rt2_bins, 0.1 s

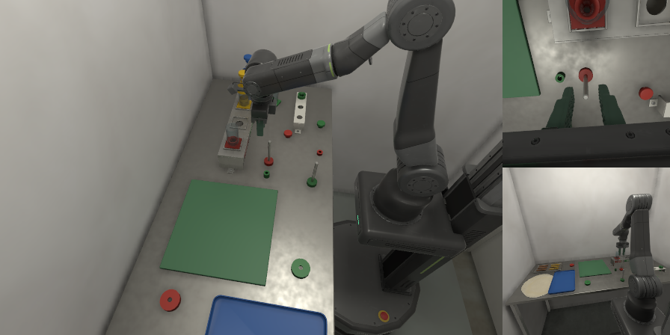R 527 -119 172, 0 0 -100, 2 -100 0, 31. Base. Camera 433 556 824, 12 -61 -78, -99 -17 -2

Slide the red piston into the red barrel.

0 122 129 125 128 128 128 184 128 128 128
